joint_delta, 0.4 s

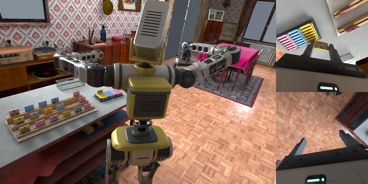R joints -12 115 19 116 -66 85 -149, 350 -356 270, 0 0 -100, 0 100 0, 110. L joints 87 44 -90 89 84 -92 42, 494 245 143, 0 10 -100, 6 99 10, 47. Torso joints 417. Base. Camera -728 207 684, 87 -21 -44, -19 -98 10

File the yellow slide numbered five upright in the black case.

R501500500500501501500500 L499443490448505494679495 B500500500
